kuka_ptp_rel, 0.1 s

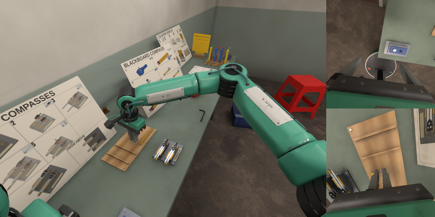R joints 106 46 -112 85 -78 81 -48, 662 -327 35, -1 0 -100, 99 -10 -1, 11. L joints 120 32 -92 105 118 -97 75, 492 92 238, 0 0 -100, 0 -100 0, 110. Torso joints 464. Base. Camera 325 53 579, 36 -70 -61, -89 -46 0

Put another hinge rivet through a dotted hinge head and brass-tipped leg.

R: PTP_REL {A1 0.63, A2 -0.20, A3 -0.92, A4 -0.06, A5 0.52, A6 -0.35, A7 8.35}
